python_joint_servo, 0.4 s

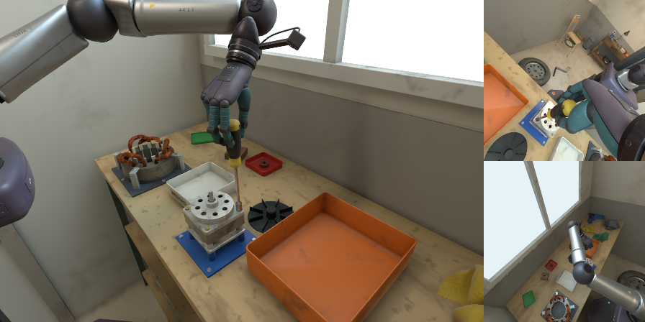R joints -10 69 -76 63 31 104 114, 506 -250 1124, 1 0 -100, -97 -23 -1, 26, tips 15 25 124, 24 65 125, 6 67 125, -10 43 56, -22 42 51. Torso joints 801. Base. Camera 221 -652 1360, 51 69 -51, 78 -62 -5
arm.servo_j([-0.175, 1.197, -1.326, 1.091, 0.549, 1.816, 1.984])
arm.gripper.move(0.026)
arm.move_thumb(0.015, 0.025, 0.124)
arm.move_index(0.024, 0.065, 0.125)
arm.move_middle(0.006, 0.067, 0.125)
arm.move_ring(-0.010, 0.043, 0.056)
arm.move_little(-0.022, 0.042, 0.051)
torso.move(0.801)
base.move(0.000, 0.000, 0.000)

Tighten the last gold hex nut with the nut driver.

arm.servo_j([-0.174, 1.197, -1.325, 1.090, 0.548, 1.817, 1.983])
arm.gripper.move(0.035)
arm.move_thumb(0.015, 0.020, 0.125)
arm.move_index(0.024, 0.071, 0.125)
arm.move_middle(0.006, 0.073, 0.125)
arm.move_ring(-0.010, 0.044, 0.055)
arm.move_little(-0.021, 0.042, 0.051)
